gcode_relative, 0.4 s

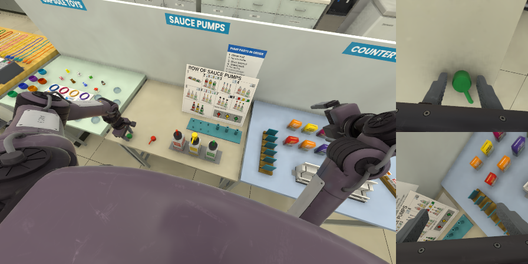R 494 -289 1192, 64 0 -77, -58 -65 -49, 110. L 392 565 796, 0 0 -100, -99 -13 0, 47. Base. Camera 119 23 1584, 47 15 -87, 31 -95 0

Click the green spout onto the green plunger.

T1 G91 G1 X-0.5 Y0.0 Z0.2
T2 G91 G1 X-0.3 Y-0.1 Z0.2 A0.3 B0.2 C0.0 S13.5
